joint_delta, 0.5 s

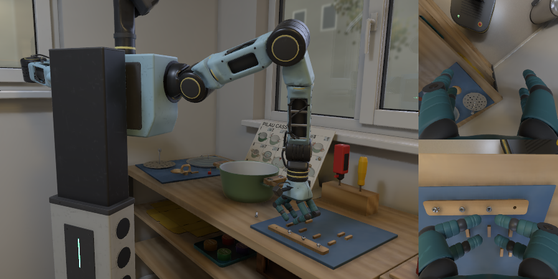R joints 20 117 -85 120 -94 24 126, 164 -510 45, 0 0 -100, 49 87 0, 17, tips 19 -17 109, 19 17 109, -19 17 109, -19 -17 109. L joints 135 80 -124 131 -77 93 158, 349 286 289, -1 0 -100, -30 95 0, 112, tips 19 66 131, 19 -66 131, -19 -66 131, -19 66 131. Torso joints 740. Base. Camera -799 -678 446, 89 42 -16, 42 -91 1

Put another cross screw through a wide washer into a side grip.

R499499501503493501508499t500500500i500500500m500500500r500500500 B500500500
